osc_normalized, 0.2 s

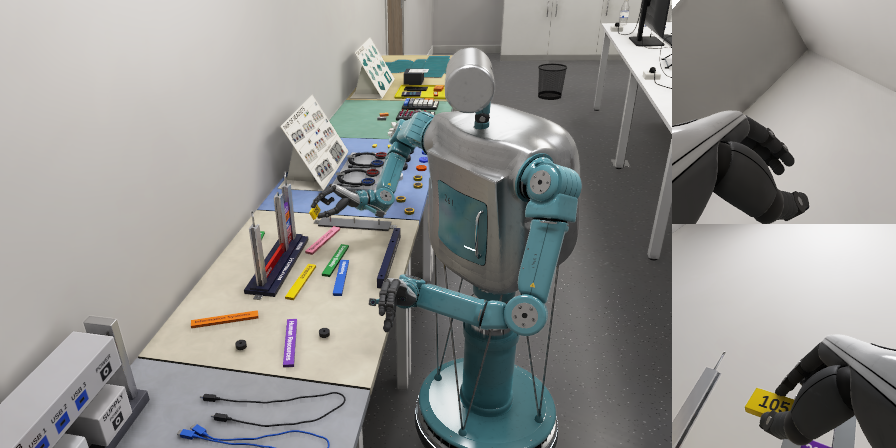R 384 -378 184, 93 -3 -36, 33 -31 89, 12, tips 16 27 124, 15 63 125, 7 45 62. L 542 236 221, 70 70 -17, -13 -12 -98, 32, tips 14 -23 125, 21 -70 125, 4 -70 125. Base. Camera 1105 1110 1005, -41 -78 -47, -87 49 -6

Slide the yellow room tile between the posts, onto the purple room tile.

[0.033, -0.207, 0.121, -0.156, -0.166, -0.001, 1.00, 0.000, 0.000, 0.000, 0.000, 0.000, 0.000, 0.000, 0.000, 0.000, 0.000, 0.000, 0.000, 0.000, 0.000, 0.000, 0.33, 0.000, 0.000, 0.000, 0.000, 0.000, 0.000, 0.000, 0.000, 0.000, 0.000, 0.000, 0.000]
